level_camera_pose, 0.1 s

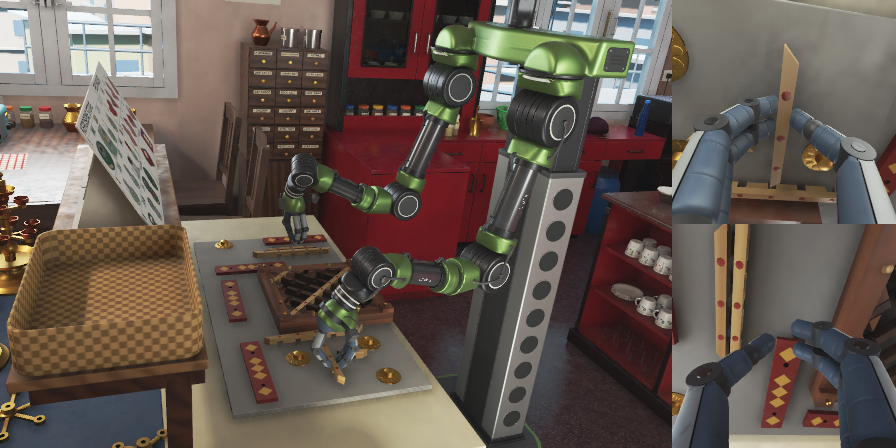R -71 712 1624, 10 99 -6, 56 -10 -82, 15, tips 0 -17 145, 12 15 146, -12 15 146. L 53 765 1083, 0 100 0, -94 0 -35, 7, tips 0 12 145, 12 -12 147, -12 -12 146. Base. Camera 808, 3 37 93, 100 -8 0
R482678656510599494556490418015t500500500i500500500m500500500 L513691521500600500406500465007t500500500i500500500m500500500 B500500500

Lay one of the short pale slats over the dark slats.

R484679670511599495539491408015i500501500m500501500 L510680530501600500403501475000t500483492i500514494m500514495
